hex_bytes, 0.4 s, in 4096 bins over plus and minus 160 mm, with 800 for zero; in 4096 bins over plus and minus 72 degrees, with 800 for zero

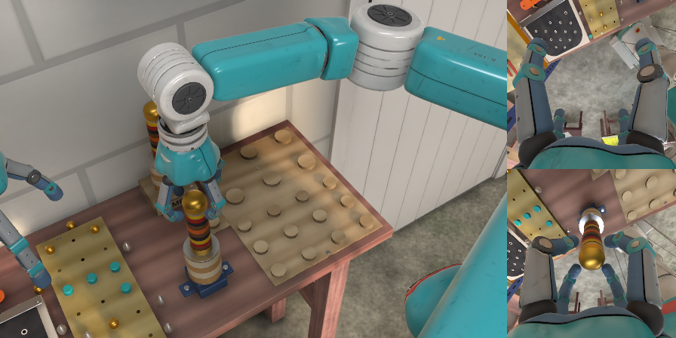R -95 615 494, 0 100 -1, 75 -1 -66, 48, tips 0 -31 123, 31 0 123, 0 30 123, -30 0 123. L -262 445 313, 0 100 0, 61 0 79, 126, tips 0 73 123, 73 0 123, 0 -73 123, -73 0 123. Camera 819, -1 74 67, 100 2 0

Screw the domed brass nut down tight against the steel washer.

8008008008007FC7F3C488008978037778007FF8007637FF88E800801800800800800800800000800800800800800800800800800800800800
